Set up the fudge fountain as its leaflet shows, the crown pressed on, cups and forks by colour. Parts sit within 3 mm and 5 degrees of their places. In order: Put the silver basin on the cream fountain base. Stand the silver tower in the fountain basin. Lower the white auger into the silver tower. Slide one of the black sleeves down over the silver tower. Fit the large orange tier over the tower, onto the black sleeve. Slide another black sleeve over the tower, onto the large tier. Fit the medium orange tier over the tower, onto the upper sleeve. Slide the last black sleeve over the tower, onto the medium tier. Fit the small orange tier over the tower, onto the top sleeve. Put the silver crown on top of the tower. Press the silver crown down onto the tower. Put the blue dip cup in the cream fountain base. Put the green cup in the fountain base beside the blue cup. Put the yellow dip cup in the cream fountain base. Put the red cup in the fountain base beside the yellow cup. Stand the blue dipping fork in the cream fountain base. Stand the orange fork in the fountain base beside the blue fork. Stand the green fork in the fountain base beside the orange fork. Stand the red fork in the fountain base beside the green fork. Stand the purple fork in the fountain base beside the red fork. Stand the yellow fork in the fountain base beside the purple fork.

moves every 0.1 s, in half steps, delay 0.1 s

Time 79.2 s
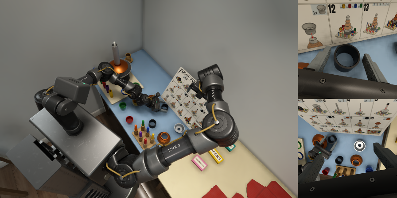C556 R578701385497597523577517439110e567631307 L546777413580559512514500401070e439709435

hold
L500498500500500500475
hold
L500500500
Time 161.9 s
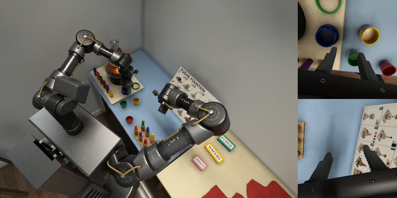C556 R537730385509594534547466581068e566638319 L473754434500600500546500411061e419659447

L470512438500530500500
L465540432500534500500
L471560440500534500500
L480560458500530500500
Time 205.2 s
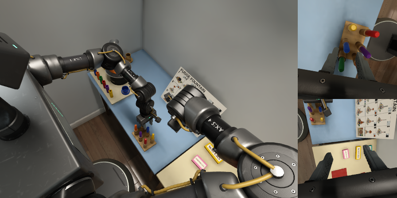C556 R543666330517594531566466567068e554574259 L510742358511599487421500438038e462643401

L500500500
hold
L502506499
L502520499
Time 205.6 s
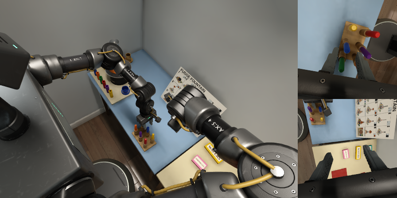C556 R543666330517594531566466567068e554574259 L511742358511598486421500438038e462644401

L502538496
L502552496
L503552498
L502540499
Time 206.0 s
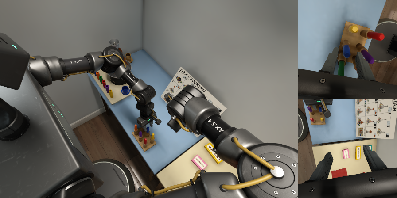C556 R543666330517594531566466567068e554574259 L511751357511599486421500438038e462650398

L501522497500500500500
hold
hold
hold
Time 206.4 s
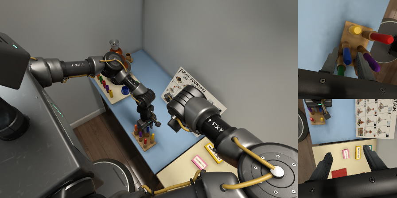C556 R543666330517594531566466567068e554574259 L511755357511599486421500438038e463652396

L501500502500500500471
hold
L500500500
hold
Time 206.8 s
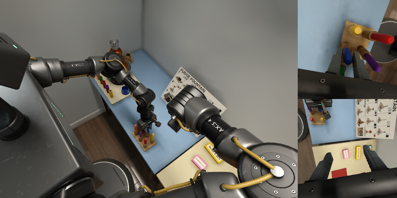C556 R543666330517594531566466567068e554574259 L511755357511599486421500438016e463652396

hold
hold
L500498500500500500493
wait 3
L500486500
L500470500
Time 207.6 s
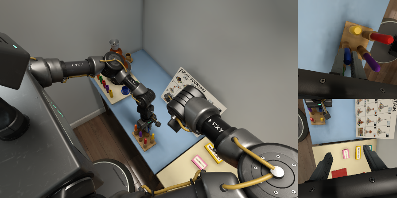C556 R543666330517594531566466567068e554574259 L511754357511599486421500438015e463651397

L500448500
L497434499
L500424500
L500422500
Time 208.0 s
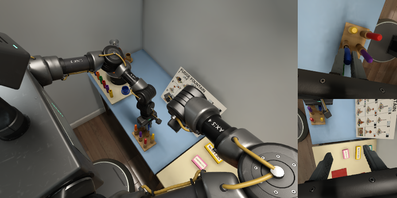C556 R543666330517594531566466567068e554574259 L511742357511598487421500438015e463643401

L500422500498496501500
L497418502500492500500
L489412512500482500500
L481404525500472500500
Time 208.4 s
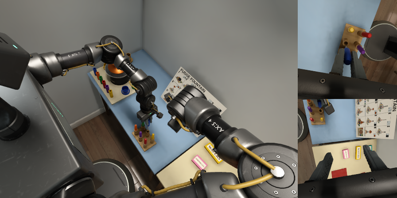C556 R543666330517594531566466567068e554574259 L511725358512598487425500433015e462633406

L468408542498466501500
L454418556499464503500
L442432571499464503500
L435446582500464500500e425456567
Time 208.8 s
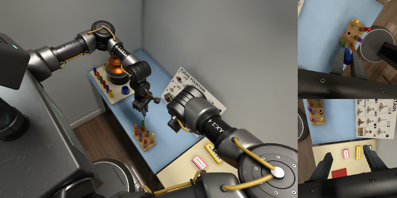C556 R543666330517594531566466567068e554574259 L502708368514598490444500417015e452622417

L429462588500464500500
L428472589500464500500
L426480590501464502500
L424486591501464502500
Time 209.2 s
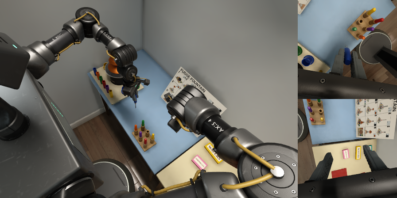C556 R543666330517594531566466567068e554574259 L488701387517598494467500406015e433617429

L426492590500464500500
L426496590500464500500
L427500592500464500500
L426504593501464502500e395498524
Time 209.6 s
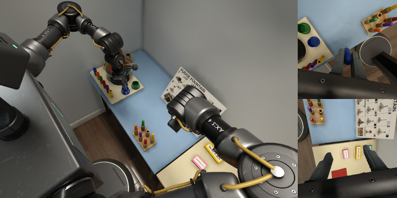C556 R543666330517594531566466567068e554574259 L473700405518598498492500400015e412617437

L426508590501464502500e402498517
L424510591501464502500e400502511
L426512590500464500500e400506506
L426518590500464500500e410512499
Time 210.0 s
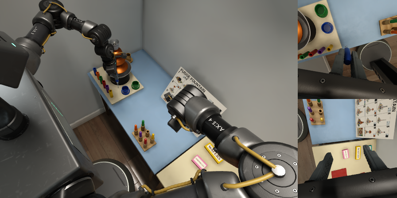C556 R543667330517594531566466567068e554574259 L458703423517599503517500401015e391617440

L427516592500464500500e414506496
L424520591500462500500
L426520590500464500500
L426522590501464502500
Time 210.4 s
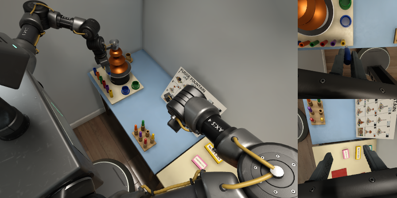C556 R542666330517594531566466567068e554574259 L443706442516599506541499409015e375619438

L428524589503464501500
L429526588503464501500
L428530589502462499500
L428530589500462500500
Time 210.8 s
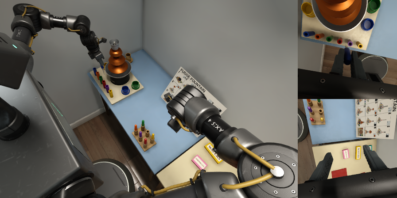C556 R543666330517594531566466567068e554574259 L428712460513599511563500423015e365622436

L427532587500464500500
L431534587501464502500e492504496
L430540585503464501500
L434542584503464501500
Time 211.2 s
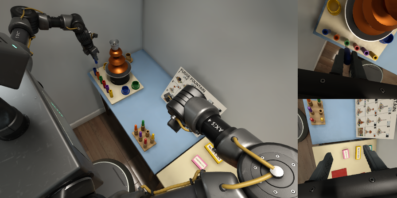C556 R542666330517594531566466567068e554574259 L414719478510599513581500441015e363623436

L437546575501468502500
L450544564500470500500
L463542545502476499500
L479538526503484501500
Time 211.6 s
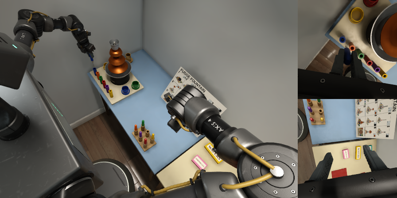C556 R542666330517594531566466567068e554574259 L403728491507599515591499459015e367629436

L491530511501492502500
L499520503
L502510499
hold
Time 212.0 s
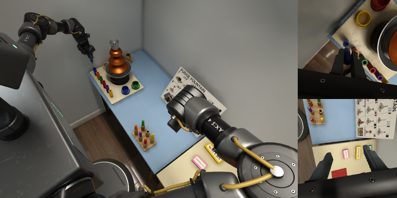C556 R543666330517594531566466567068e554574259 L402733493506599516593500463015e370632437

hold
hold
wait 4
L500504500
L503512501
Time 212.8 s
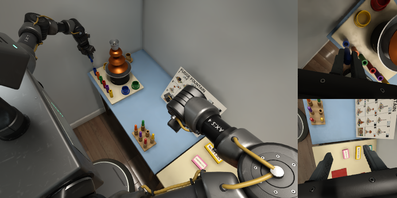C556 R543666330517594531566466567068e554574259 L402733493506599516593500463015e370632437

L503524501
L500534500
L497550499
L500562500
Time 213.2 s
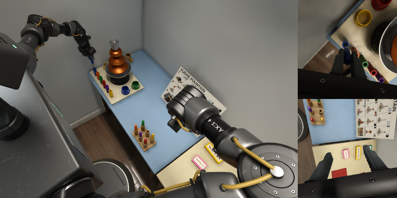C556 R543666330517594531566466567068e554574259 L402739493506599516593500463015e374636437

L502564499
L502554499
L500538500
L502522499
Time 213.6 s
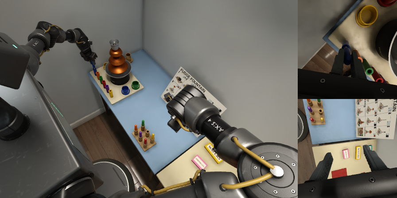C556 R543666330517594531566466567068e554574259 L402751493506599516593500463015e379644435

hold
L500502500
hold
hold
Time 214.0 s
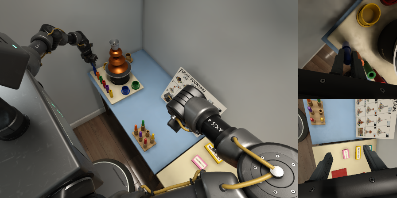C556 R542666330517594531566466567068e554574259 L402753493506599516593500463015e380646435

L500500500500500500515
hold
hold
hold
L499496498
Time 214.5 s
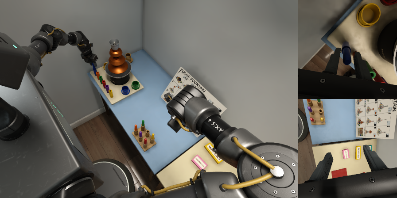C556 R543666330517594531566466567068e554574259 L402753493506599516593500463030e380646435

L499486498
L499470498
L499450496
L503438491500502500507
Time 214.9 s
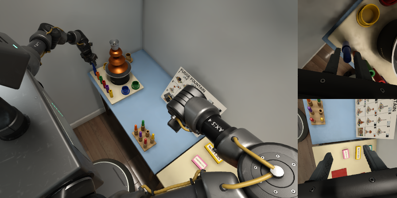C556 R543666330517594531566466567068e554574259 L402749493506599516593500463030e376641436

L516444470500508500500
L533458446498516501500
L550470424498522501500e470466499
L561478412498526501500e484474501
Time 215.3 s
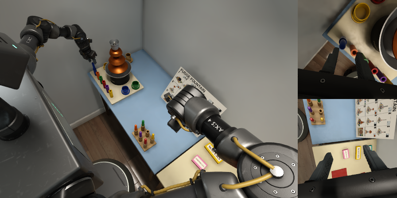C556 R542666330517594531566466567068e554574259 L406739485507599515590501456037e369633436

L564484402497528502500
L565488401497528502500
L565490401497528499500
L567492403497528499500
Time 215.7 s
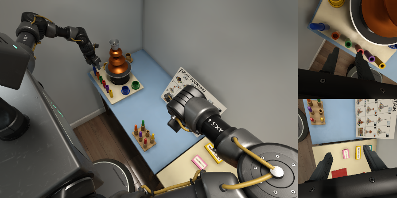C556 R543666330517594531566466567068e554574259 L419735466508599513580501440037e368631436

L565494404498526501500
L567496403498526501500
L568498402498528501500e550502509
L568498402497528499500
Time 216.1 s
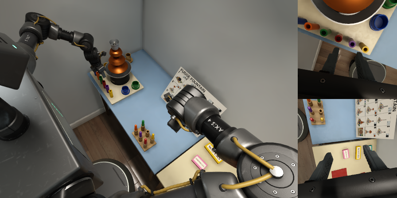C556 R542666330517594531566466567068e554574259 L432734447510599511567501426037e375632438

L567498403497528499500
L564500402497526499500
L567500403498528501500
L567500403500528500500
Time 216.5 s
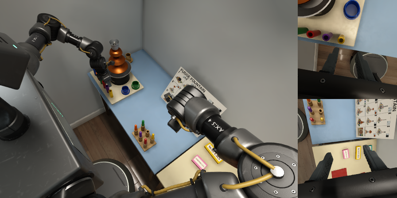C556 R543666330517594531566466567068e554574259 L446734427512599507552500414037e389634438

L568502402499528498500e592514492
L567504403499526498500
L568504405499526498500
L565504404500526500500
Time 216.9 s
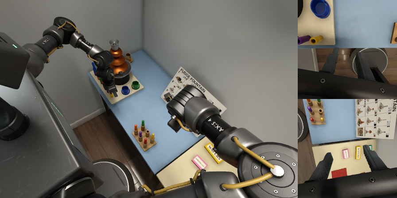C556 R543666330517594531566466567068e554574259 L459735407514599505534500406037e408638436

L565504404500528500500
L565506401499528498500
L568508402501528497500e602518454
L566510406501526497500e598516449
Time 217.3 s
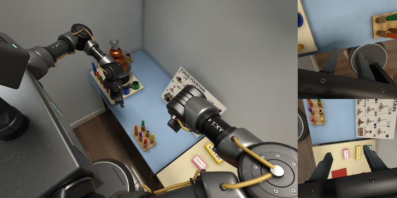C556 R543666330517594531566466567068e554574259 L473736387515599502515499401037e429642428

L566512406501526497500
L563514408501526497500
L555516421501524497500
L543518436501518497500
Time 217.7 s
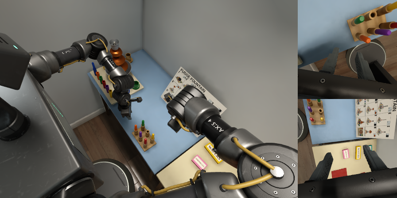C556 R543666330517594531566466567068e554574259 L486738369517599500497500400037e446647416

L529518458499512498500
L517516479499508498500
L506510491
L501504497500502500500
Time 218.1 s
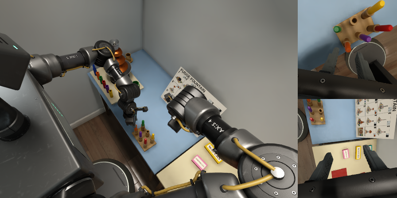C556 R543666330517594531566466567068e554574259 L491742361517598498489500401037e451649411

hold
L500500500
hold
hold
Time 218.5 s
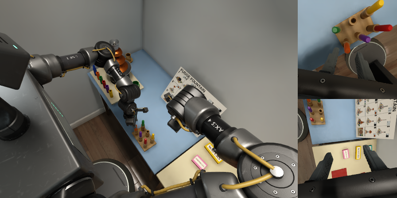C556 R543666330517594531566466567068e554574259 L491742361517598498488500401037e451649411

hold
L498500501
hold
hold
hold
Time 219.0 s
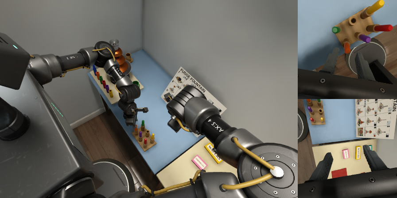C556 R543666330517594531566466567068e554574259 L491742361517598498488500401037e451649411

L500516500
L502532499
L502550499
L503554498
